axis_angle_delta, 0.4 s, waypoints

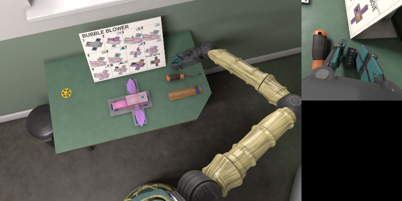R 649 -635 785, 46 48 -74, 72 -70 -1, 38. Base. Camera 155 -78 2141, 28 -21 -94, -61 -79 0

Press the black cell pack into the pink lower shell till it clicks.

position: 0.0 -0.1 0.0; rotation: -0.42 -0.91 -0.03 0.5; gripper: 1.4
base: 0.0 0.0 0.0
